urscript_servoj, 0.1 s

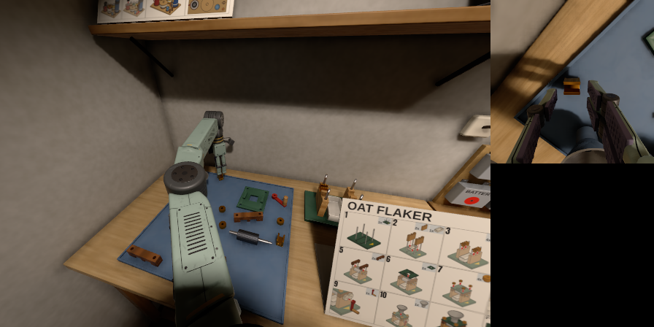R joints -30 99 91 37 84 97 53, 909 138 79, 0 0 -100, -87 -50 0, 44. Torso joints 601. Base. Camera 244 1 550, 83 1 -56, 1 -100 0
servoj([-0.5297, 1.7341, 1.5855, 0.6523, 1.4598, 1.6904, 0.9173])
rq_move(162)
set_torso([0.601])
set_base([0.000, 0.000, 0.0000])

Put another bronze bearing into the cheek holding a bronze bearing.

servoj([-0.5482, 1.7011, 1.5950, 0.6915, 1.4687, 1.6552, 0.9052])
set_base([0.000, 0.000, 0.0001])
